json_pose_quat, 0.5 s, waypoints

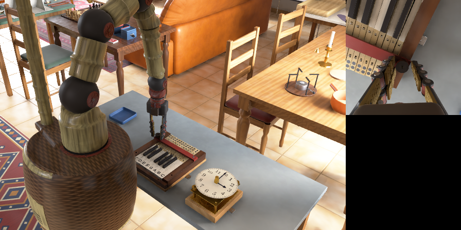R 465 146 81, 0 -1 -100, -57 82 -1, 35. Base. Camera -385 -969 1095, 54 64 -54, 77 -64 2
{"arm": {"position": [0.465, 0.146, 0.081], "rotation": [0.004, 0.299, -0.954, 0.004], "gripper": 0.035}, "base": [0.000, 0.000, 0.000]}

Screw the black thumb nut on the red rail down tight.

{"arm": {"position": [0.464, 0.145, 0.081], "rotation": [0.003, 0.524, -0.852, 0.001]}}
